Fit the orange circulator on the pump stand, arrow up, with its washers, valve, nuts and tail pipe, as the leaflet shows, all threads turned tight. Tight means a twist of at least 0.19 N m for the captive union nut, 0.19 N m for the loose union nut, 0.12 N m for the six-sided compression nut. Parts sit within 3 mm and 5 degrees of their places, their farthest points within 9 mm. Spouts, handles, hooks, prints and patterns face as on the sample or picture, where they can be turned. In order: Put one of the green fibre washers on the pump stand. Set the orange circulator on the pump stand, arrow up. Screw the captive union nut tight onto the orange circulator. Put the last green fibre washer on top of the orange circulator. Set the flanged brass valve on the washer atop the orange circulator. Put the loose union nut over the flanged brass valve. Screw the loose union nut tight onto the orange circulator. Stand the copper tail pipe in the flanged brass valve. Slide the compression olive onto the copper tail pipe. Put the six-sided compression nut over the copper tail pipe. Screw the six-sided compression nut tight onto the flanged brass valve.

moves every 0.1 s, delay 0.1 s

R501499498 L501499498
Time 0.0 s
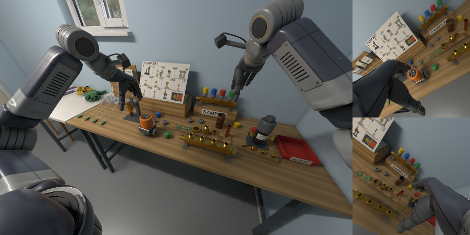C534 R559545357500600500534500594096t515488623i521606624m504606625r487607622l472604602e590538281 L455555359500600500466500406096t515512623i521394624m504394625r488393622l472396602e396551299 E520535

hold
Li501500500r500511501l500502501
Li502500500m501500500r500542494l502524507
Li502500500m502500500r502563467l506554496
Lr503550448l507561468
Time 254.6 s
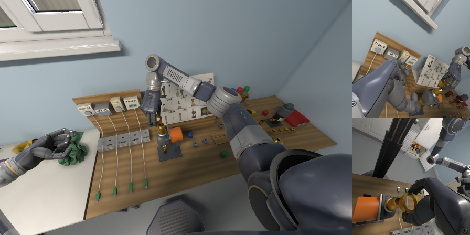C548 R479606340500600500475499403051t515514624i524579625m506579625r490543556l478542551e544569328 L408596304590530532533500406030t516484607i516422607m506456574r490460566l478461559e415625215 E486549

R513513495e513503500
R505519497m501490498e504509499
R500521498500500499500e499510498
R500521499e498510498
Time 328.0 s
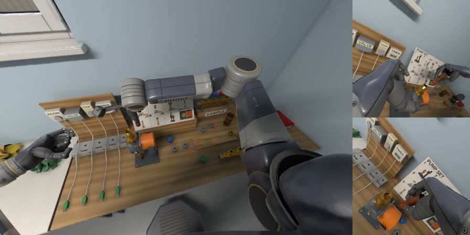C548 R455600334501600500449500586012t516532624i524558625m506561625r490543556l478541551e548545328 L408596304590530532533500406030t516484607i516422607m506456574r490460566l478461559e415625215 E486549

R493499497t501519494i497490497m500490496
hold
hold
hold
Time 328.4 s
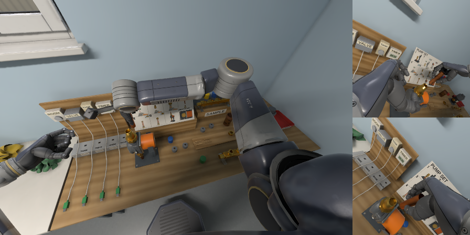C548 R451600333500600500448500585013t515532624i523559626m506560626r490543556l478541551e543546328 L408596304590530532533500406030t516484607i516422607m506456574r490460566l478461559e415625215 E486549

hold
hold
R503499499
hold
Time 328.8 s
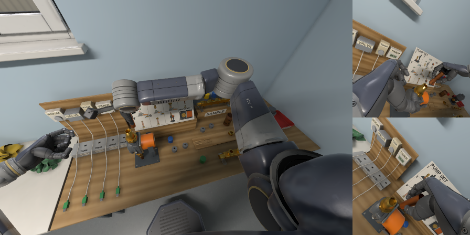C548 R451600333500600500448500585013t515531624i523559626m506560626r490543556l478541551e543546328 L408596304590530532533500406030t516484607i516422607m506456574r490460566l478461559e415625215 E486549

hold
hold
hold
R494500494501500500500
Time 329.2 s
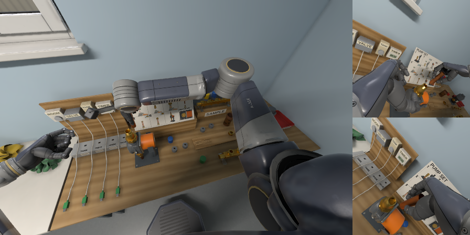C548 R451600333500600500448500585013t515531624i523559626m506560626r490543556l478541551e543546328 L408596304590530532533500406030t516484607i516422607m506456574r490460566l478461559e415625215 E486549

R486500489
R484500488502500500500
R487501490
R493503494
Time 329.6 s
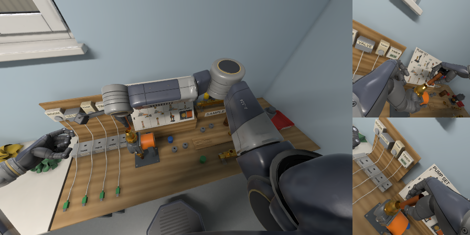C548 R445600330500600502448498585013t515531624i523559626m506560626r490543556l478541551e537546327 L408596304590530532533500406030t516484607i516422607m506456574r490460566l478461559e415625215 E486549

R500505498e497499499
R502506499e500500500
R502506499
R502506499
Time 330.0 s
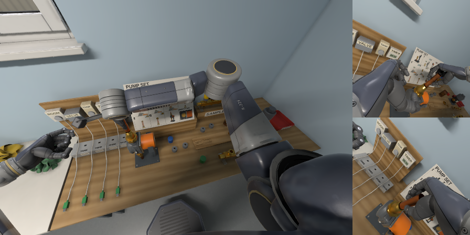C548 R444603329500600502448498585013t515531624i523559626m506560626r490543556l478541551e535546327 L408596304590530532533500406030t516484607i516422607m506456574r490460566l478461559e415625215 E486549

R501506499
hold
hold
R502499499
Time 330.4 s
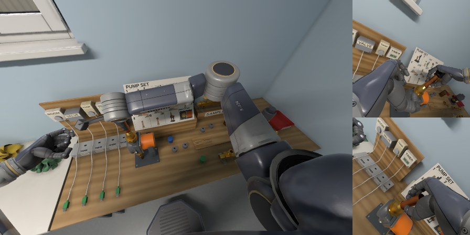C548 R444605329500600502448498585013t515531624i523559626m506560626r490543556l478541551e535548327 L408596304590530532533500406030t516484607i516422607m506456574r490460566l478461559e415625215 E486549

hold
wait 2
R502503499
R502506498
R502506499
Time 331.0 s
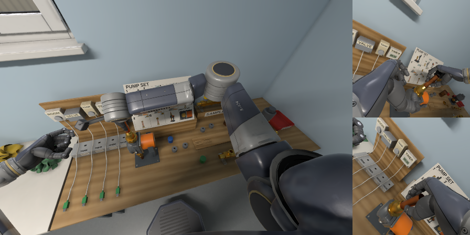C548 R444606329500600502448498585013t515531624i523559626m506560626r490543556l478541551e535548327 L408596304590530532533500406030t516484607i516422607m506456574r490460566l478461559e415625216 E486549

R501505499501500501500
hold
hold
hold
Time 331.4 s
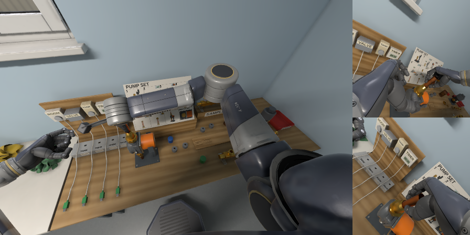C548 R444608329499600503448497585013t515532624i523559626m506560626r490543556l478541551e534550327 L408596304590530532533500406030t516484607i516422607m506456574r490460566l478461559e415625216 E486549

R502500499t501510497i499495498m500495498
Rt500501500i500499500m500499500
Rt500498500i500501500m500501500
Rt500498500i500503500m500503500
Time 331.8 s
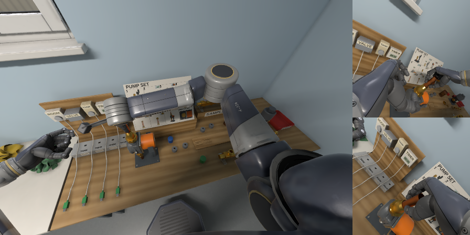C548 R444608329499600503448497585015t515530625i524560626m506561626r490543556l478541551e535550327 L408596304590530532533500406030t516484607i516422607m506456574r490460566l478461559e415625216 E486549

Rt500497500i500504500m500504500
Rt500493500i500510500m500508500r500499502l500499501
Rt500487500i500515500m500514500r500497503l500498505
Rt500490500r500498506
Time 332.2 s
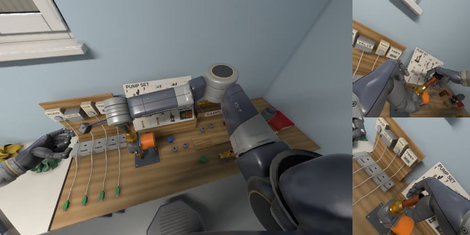C548 R444608329499600503448497585028t515525625i524567626m506568626r490542557l478541551e535550327 L408596304590530532533500406030t516484607i516422607m506456574r490460566l478461559e415625215 E486549

Rr500499504
Rl501500502
Rr500500502l501500502
hold
Rr500500502l500500502
Rr500500502l500500502
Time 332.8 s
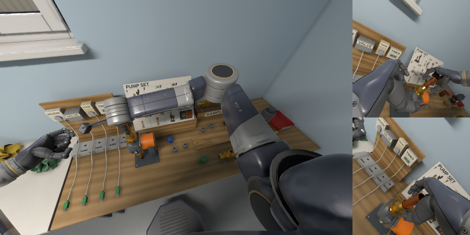C548 R444608329499600503448497585046t515516625i524577626m506577626r490540563l479539557e535550327 L408596304590530532533500406030t516484607i516422607m506456574r490460566l478461559e415625215 E486549

R501495499r500500502
R501487499r500500502
R502476499e501487498
R502465499e502481497
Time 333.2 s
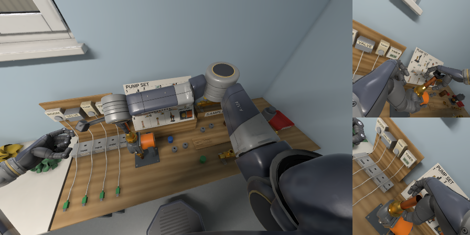C548 R444604328499600503448497585046t515516625i524577626m506577626r490540565l478539559e535549327 L408596304590530532533500406030t516484607i516422607m506456574r490460566l478461559e415625215 E486549

R502461499e502483497
R501466499e501485497
R501477499
R502489499
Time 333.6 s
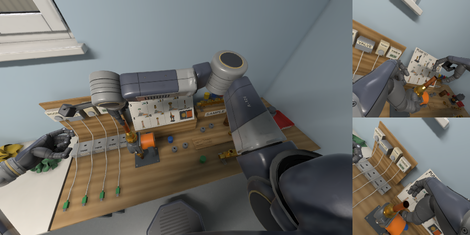C548 R444588329499600503448497585046t515516625i524577626m506577626r490540566l478539559e535540326 L408596304590530532533500406030t516484607i516422607m506456574r490460566l478461559e415625216 E486549

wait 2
R501500499
Ri500501500m500499499
Rt500493501i499508501m499489495
Rt500483501i496519501m499474479
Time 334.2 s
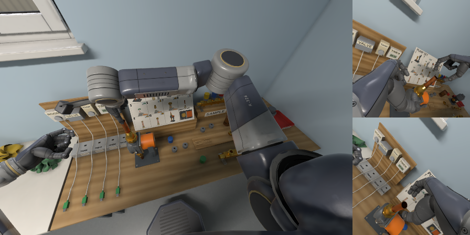C548 R444588329499600503448497585046t515516625i524577626m506577626r490540566l478539559e535540325 L408596304590530532533500406030t516484607i516422607m506456574r490460566l478461559e415625215 E486549

Rt500476499i495523499m499469460
Rt500479497i494519496m500481462
Rm500494475
Ri497504498m501499489
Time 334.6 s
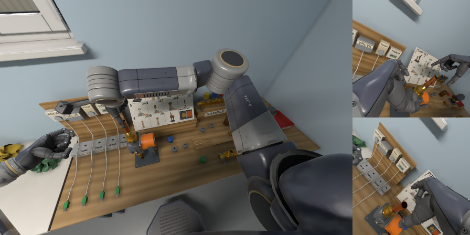C548 R444588329499600503448497585067t515491624i518602625m505545583r490540566l478539559e535540325 L408596304590530532533500406030t516484607i516422607m506456574r490460566l478461559e415625216 E486549

Rm501499494
Rm501499496
hold
hold
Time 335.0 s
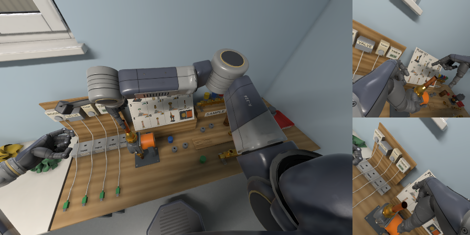C548 R444588329499600503448497585070t515488623i516602625m506544575r490540566l478539559e535540325 L408596304590530532533500406030t516484607i516422607m506456574r490460566l478461559e415625216 E486549

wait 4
R517499502500504500500t500506501i499498500
R534499506499507500500t500515501i499490500
R546499509499510500500t500516498i500490500e536495503
R552500510499512500500t500514492i500493498e540493500
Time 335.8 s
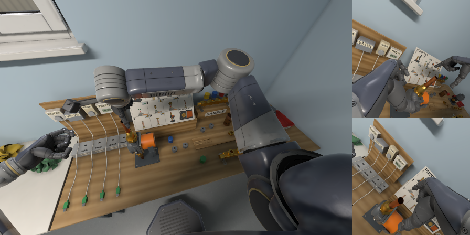C548 R451588330499600502452498588061t515495624i515597626m506544574r490540566l478539559e542540326 L408596304590530532533500406030t516484607i516422607m506456574r490460566l478461559e416625216 E486549

R554499511500512500500t501514483i500491488e542495498
R553499510500512500500t501510486i501488482e542498496
R552500510499512499500t500510491i501490485e542499494
R552500510499512499500t500504497i501492493e543500491
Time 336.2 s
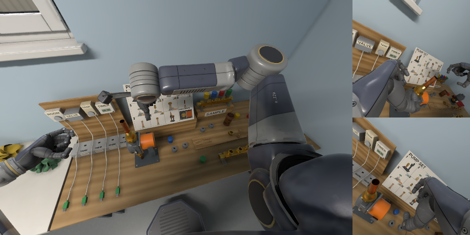C548 R473588335499600502469498595033t517514610i515581615m506544574r490540566l478539559e560537325 L408596304590530532533500406030t516484607i516422607m506456574r490460566l478461559e415625215 E486549

R553499510499512499500t500504499i500497499
R554499511499512499500t500501499i500499499e542516490
R553500511499512500500t500505499i500496499m500500499r500500499e541521488
R553501511500511500500t500501500i500498500m499500500r500500501e541518483
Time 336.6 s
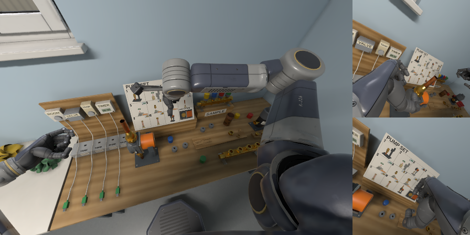C548 R497588340500600501488499599025t516519607i516575608m506544574r490540566l478539559e579540321 L408596304590530532533500406030t516484607i516422607m506456574r490460566l478461559e415625216 E486549

R553504510500511499500t500502499i500496499m500500499r499500500
R551507510500511499500t500499500i500501500m500500501r500500501
R549513510500510500500
R548519510499508500500e534513470
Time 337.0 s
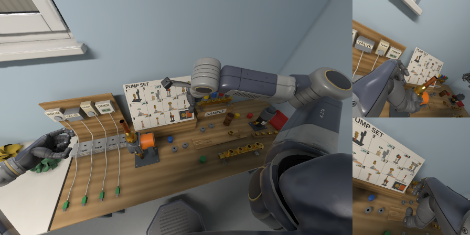C548 R519589345500600500505500600021t516522606i517571607m506544574r490540566l478539559e597547312 L408596304590530532533500406030t516484607i516422607m506456574r490460566l478461559e414625215 E486549

R546525510500507499500e529517471
R543530509500506499500e526527472
R540533509500505500500
R538535509500504500500
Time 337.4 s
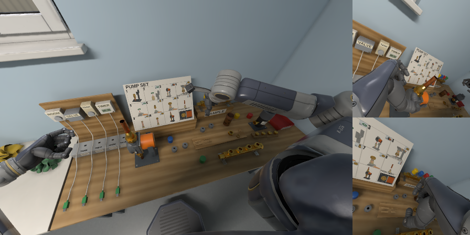C548 R542603350500600499517501599022t516521606i517573607m506544575r490540566l478539559e613560295 L408596304590530532533500406030t516484607i516422607m506456574r490460566l478461559e414625216 E486549

R537535508501504500500
R537535508501504500500e513517472
R538535508500504500500
R538535508500504499500
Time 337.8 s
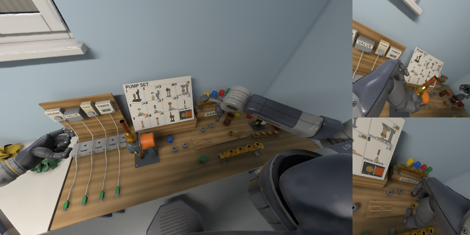C548 R556616354500600500522500598022t516521606i517573607m506544575r490540566l478539559e618566285 L408596304590530532533500406030t516484607i516422607m506456574r490460566l478461559e414625216 E486549

R538535509501504499500
R538536509501504500500e503515481
R537536508500504500500e502512484
R537535508500504500500e500514487
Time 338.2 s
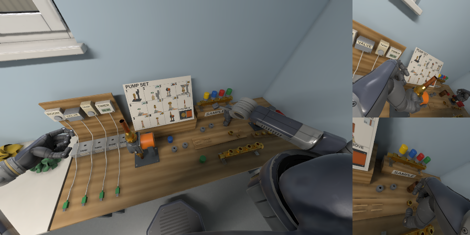C548 R575635359500600499528501596022t516521606i517573607m506544575r490540566l478539559e620575274 L408596304590530532533500406030t516484607i516422607m506456574r490460566l478461559e414625216 E486549

R537535509501504500500e499515490
R538535509501504500500
R538535508500504500500
R538535508500504500500
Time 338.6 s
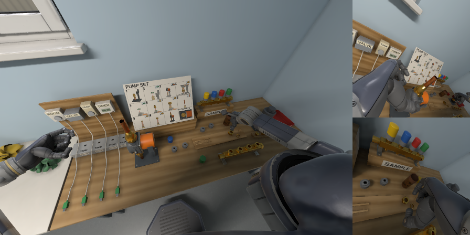C548 R590649363500600500533501594022t516521606i517573607m506544575r490540566l478539559e620580271 L408596304590530532533500406030t516484607i516422607m506456574r490460566l478461559e414625216 E486549

R537535508501504500500e495512503
R537535509501504499500
R537534509500504499500
R534533508500503500500
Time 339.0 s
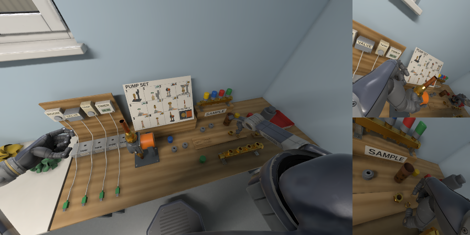C548 R607665367500600500539500592022t516521606i517573607m506544575r490540566l478539559e617586272 L408596304590530532533500406030t516484607i516422607m506456574r490460566l478461559e414625216 E486549

R529526506501503500500
R522519504e494506511
R511510502e496502508
Re498501503
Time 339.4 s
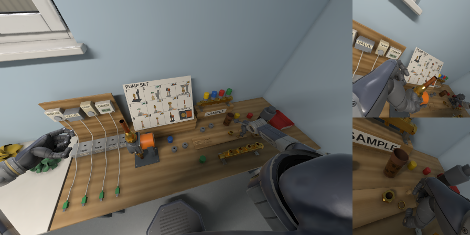C548 R620677370499600499543501590022t516521606i517573607m506544575r490540566l478539559e614590276 L408596304590530532533500406030t516484607i516422607m506456574r490460566l478461559e414625215 E486549

hold
hold
R500499499500501500500
R500499499
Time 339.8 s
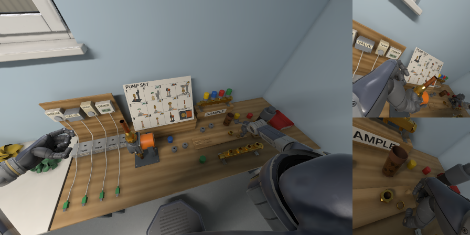C548 R621678371500600500543500590022t516521606i517573607m506544575r490540566l478539559e614591277 L408596304590530532533500406030t516484607i516422607m506456574r490460566l478461559e414625216 E486549

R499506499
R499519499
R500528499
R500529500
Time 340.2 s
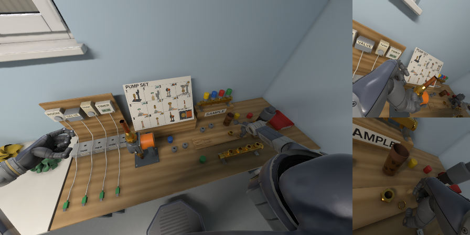C548 R621684371500600499543501590022t516521606i517573607m506544575r490540566l478539559e611595279 L408596304590530532533500406030t516484607i516422607m506456574r490460566l478461559e414625216 E486549

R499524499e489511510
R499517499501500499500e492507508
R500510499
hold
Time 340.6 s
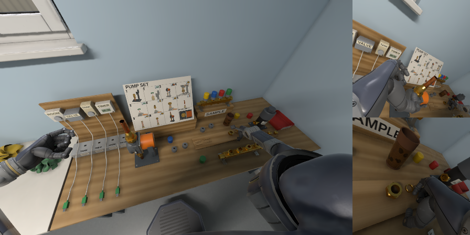C548 R620693371500600500543500590022t516521606i517573607m506544575r490540566l478539559e607598282 L408596304590530532533500406030t516484607i516422607m506456574r490460566l478461559e414625216 E486549

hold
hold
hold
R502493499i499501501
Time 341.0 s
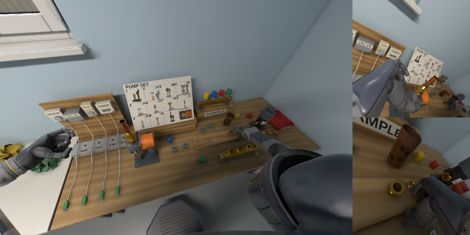C548 R621694371501600500543499590022t516521606i517573607m506544575r490540566l478539559e607599282 L408596304590530532533500406030t516484607i516422607m506456574r490460566l478461559e414625216 E486549

R503485498
R505475496
R506469495i500500499
R506470496
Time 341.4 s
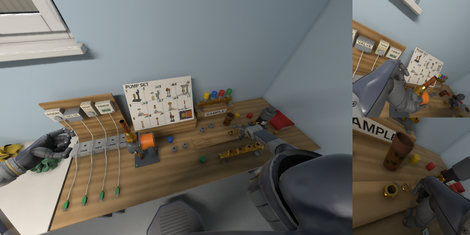C548 R622686370501600500543499590023t516521606i516574608m506544575r490540566l478539559e610596279 L408596304590530532533500406030t516484607i516422607m506456574r490460566l478461559e414625215 E486549

R504476497e510484495
R502487497
R500496499
R500499499
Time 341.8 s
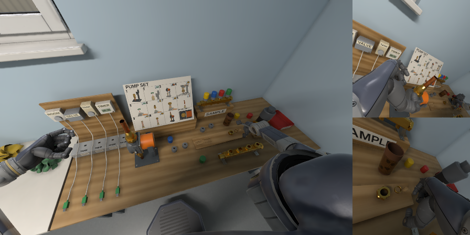C548 R624678369501600500543500590023t516521606i517573607m506544575r490540566l478539559e614590276 L408596304590530532533500406030t516484607i516422607m506456574r490460566l478461559e414625216 E486549

hold
hold
R500499499 L500501498
Re501502500 L500504498e499505500
Re503504499 L500508499e499509500
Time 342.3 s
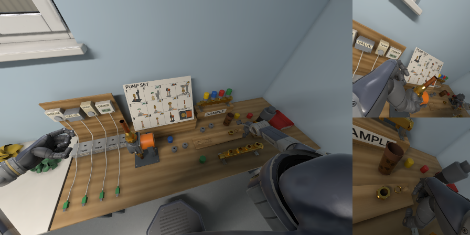C548 R624678369500600500543500590023t516521606i517573607m506544575r490540566l478539559e614590276 L408596304590530532533500406030t516484607i516422607m506456574r490460566l478461559e414625216 E486549

Re504505498 L499510499e499511500
Re504505497 L499512499e499512500
R500498499e505507497 L500515499e499515500
R499498499e505508497 L500517498e499518500
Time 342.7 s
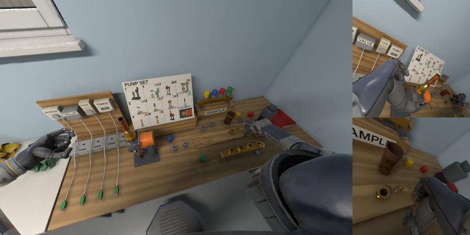C548 R624674369501600500543500590023t516521606i517573607m506544575r490540566l478539559e616587275 L408596304590530532533500406030t516484607i516422607m506456574r490460566l478461559e414625216 E486549

Re505508496 L500518498e499519501
Re505509497 L500519499e499520501
Re505509497 L500520499e499520500
Re504509497 L499520499e499520500
